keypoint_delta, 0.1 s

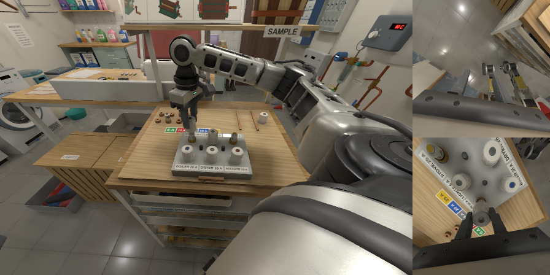R -55 271 390, 0 100 -1, -48 -1 -88, 36. L -355 259 40, 0 100 0, 93 0 37, 50. Base. Head -40 41. Camera 402, 0 66 75, 100 0 0

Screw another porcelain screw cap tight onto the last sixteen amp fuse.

R500504500498500494503500505 L500500500 B500500500
